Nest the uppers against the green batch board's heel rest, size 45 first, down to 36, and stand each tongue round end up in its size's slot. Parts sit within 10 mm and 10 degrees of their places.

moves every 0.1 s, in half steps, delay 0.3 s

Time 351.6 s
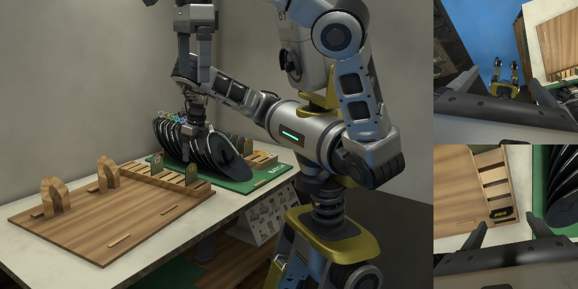C518 R480622578491599506555500584084e483534511 L490527434500600500464500593110e553502418

hold
hold
hold
hold
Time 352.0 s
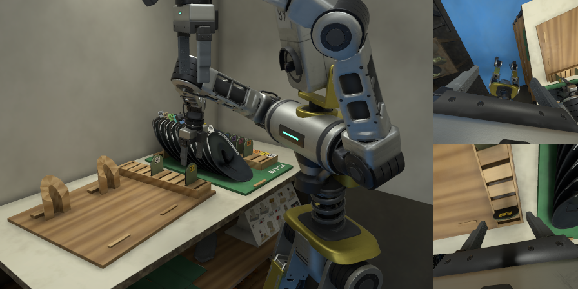C518 R479624576491599506555500584084e483535509 L490527435500600500464500593110e553502418

hold
R497524501
R497546501
R497552503
R497544501e484520517
R499532502
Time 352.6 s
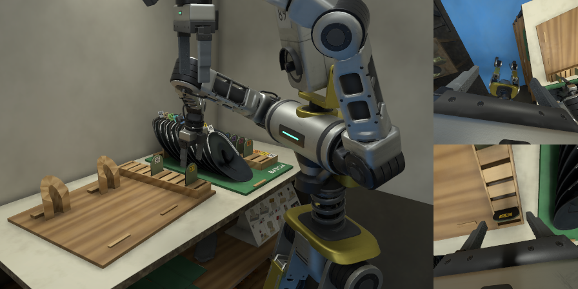C518 R479625576491599505555500584084e482536510 L490527434500600500464500593110e553502418

R500520500
R500510500
hold
hold
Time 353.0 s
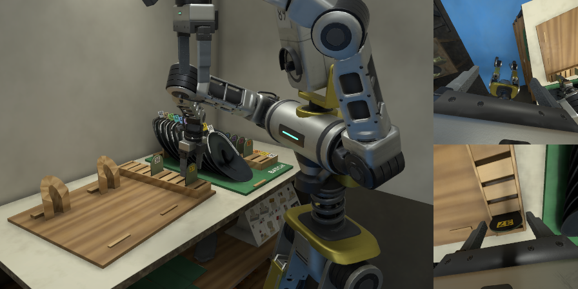C518 R478635577491599505555500584084e478541513 L490527435500600500464500593110e553502418

R500500500500500500460
R500500500500500500460
R500500500500500500460
R500500500500500500490
